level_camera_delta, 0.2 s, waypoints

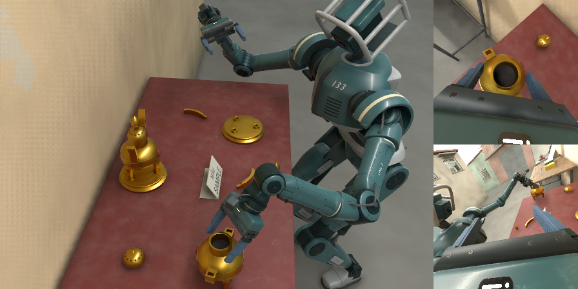R 34 683 1351, 32 7 -94, -92 27 -30, 110. L 8 881 673, -55 78 -29, -46 0 89, 90. Base. Camera 1021, 0 64 77, 100 0 0

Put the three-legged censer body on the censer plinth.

L500499500500500500460 B500500500
